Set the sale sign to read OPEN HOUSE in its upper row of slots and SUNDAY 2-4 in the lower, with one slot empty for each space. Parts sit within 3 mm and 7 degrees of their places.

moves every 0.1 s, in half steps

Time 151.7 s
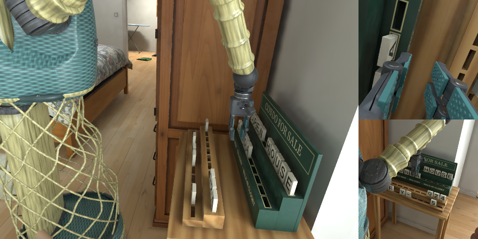C524 R562604464503600500400503506030e503455412

R394512531499500504500e495464532
R396510532501500504500e496464538
R399512528501500504500
R411518523
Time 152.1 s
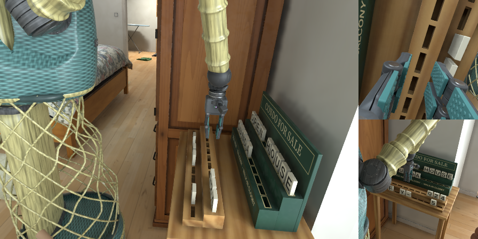C524 R539607470501600500400501506030e502446421

R424524519
R444526509
R464522505499500502500
R481514503
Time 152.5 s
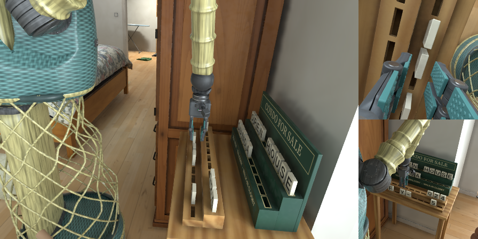C524 R526612473501600500400501505030e504444432

hold
R500500500
hold
R500504500
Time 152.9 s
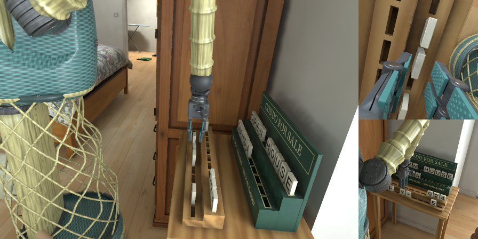C524 R525613473500600500400500505030e504445433

R500530500
R500556500500500500492e527538538
R500550500e523534537
R499528502e513520522
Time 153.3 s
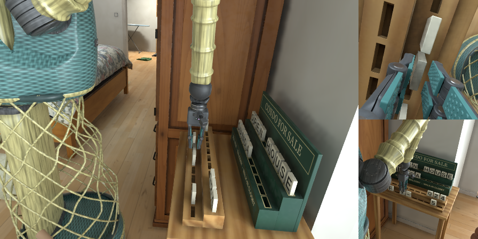C524 R525622473500600500400500505022e508451438

R500510500e505508512
Re502502509
hold
R499500502500500500487
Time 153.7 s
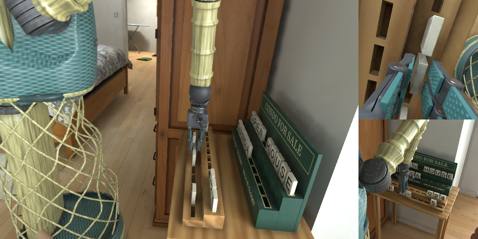C524 R525624473500600500400500506022e509452440

hold
hold
hold
R500496500
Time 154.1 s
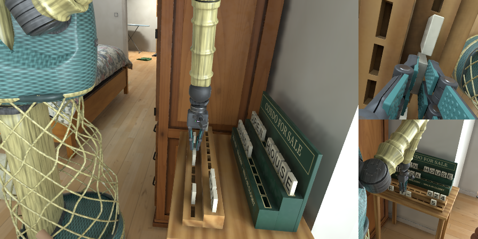C524 R525624473500600500400500506012e509452440

R500480500500500500497
R500458500500500500505
R502436501
R506422500e464450442
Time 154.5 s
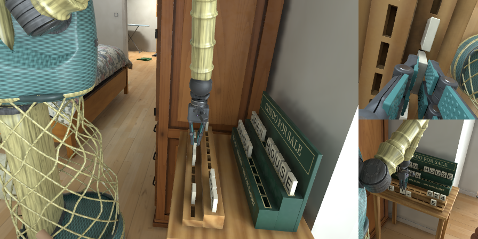C524 R525615473500600500400500506011e505446434

R514412494e456450432
R527412485e454460419
R547438465502500501500e463490407
R567472446504500499500e476518404
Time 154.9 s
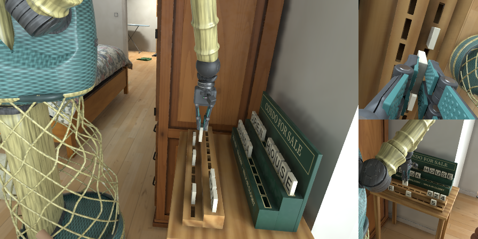C524 R531597469501600500400500505011e496438417

R576496434505502497500e485538411
R579508432505502497500e489544420
R578508434505500497500e492548431
R579508439505500495500e493548440
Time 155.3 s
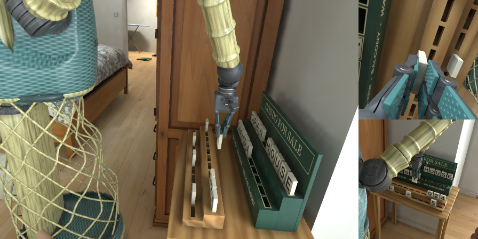C524 R549598454501600505400501506011e493448398

R583514446505500495500e502554455
R588518458505500497500
R584522473503500497500
R573522489
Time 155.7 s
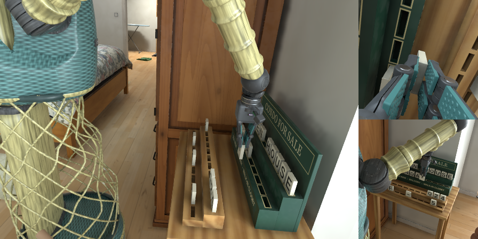C524 R567602444503600509400502506011e495461390

R554516498
R539510502
R520506503
hold
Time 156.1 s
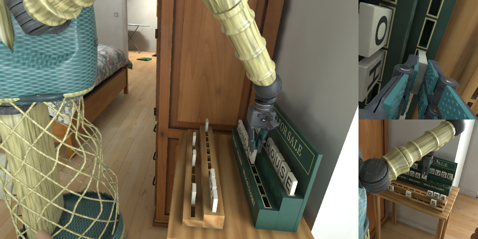C524 R577604443503600508400503506011e498467392

hold
hold
hold
hold
R499500502
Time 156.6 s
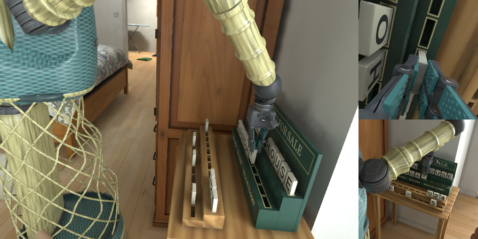C524 R577605444504600508400503506011e498467392

R499504504
R500508506
R500508506
R499506504
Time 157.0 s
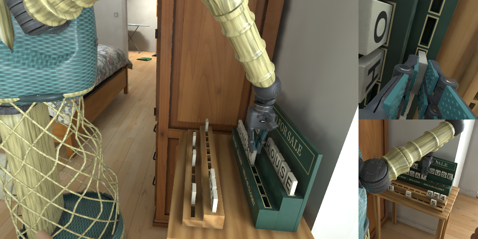C524 R577606444504600508400503506011e499468393

R500506500
R499504496
R501504498498500499500e505496512
R499506504494500500500
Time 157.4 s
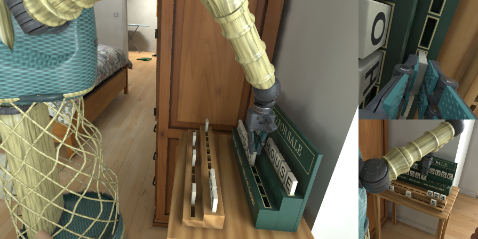C524 R577607444504600509400503506012e500468394

R500506506490500499500
R500506506490500499500
R500506506492500500500
R501508504494500500500
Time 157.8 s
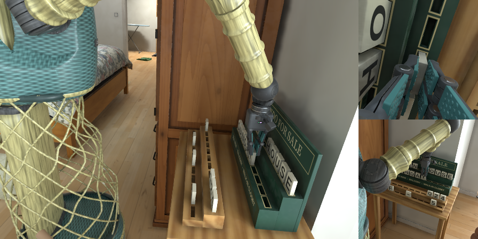C524 R577609445504600501400504506012e503466401

R499508502496500501510
R499506502498500499508
hold
hold
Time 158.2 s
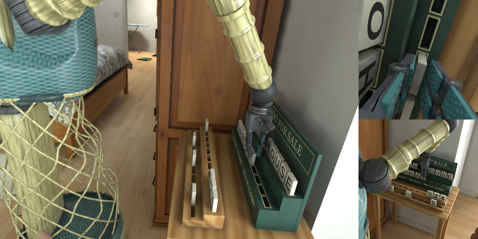C524 R577611446504600500400504506020e504467403

hold
hold
hold
R499482502
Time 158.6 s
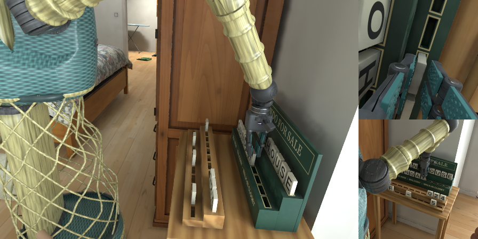C524 R577611446504600500400504506020e504467403

R496466499
R485460486
R471466469499500502510
R456480449
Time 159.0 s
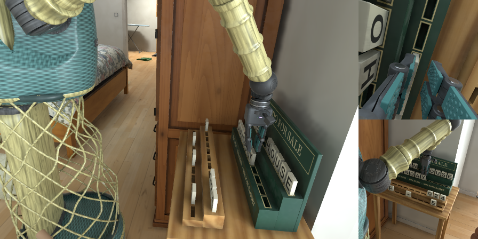C524 R574603442504600500400504506022e499461398

R442496432e459478445
R436502424501500502500e456482442
R437502427501500504500
R437502427
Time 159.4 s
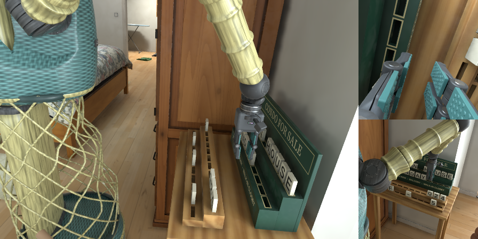C524 R560603426502600500400502506030e490457385

R435502426
R435502426499500504500
R436504429
R442512445e461496460
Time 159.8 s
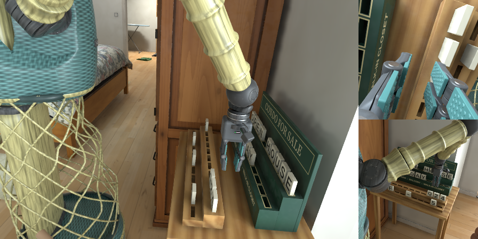C524 R546604410501600500400501506030e477456372

R446520462e475496477
R458522480e489500489
R469520494e499502498
R484510500e501500502
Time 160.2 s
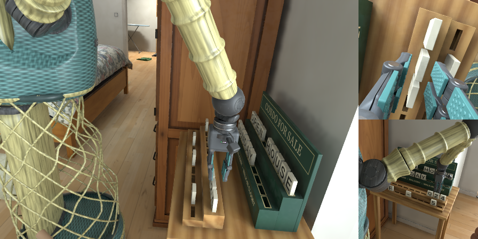C524 R537609404501600500400501506030e474455368

Re501500502
hold
hold
hold
hold
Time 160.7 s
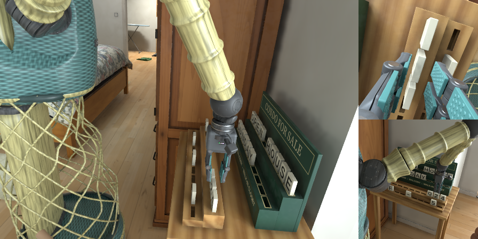C524 R536609404500600500400500506030e474455368

R499522502
R499540502500500500492
R499540502
R500526500
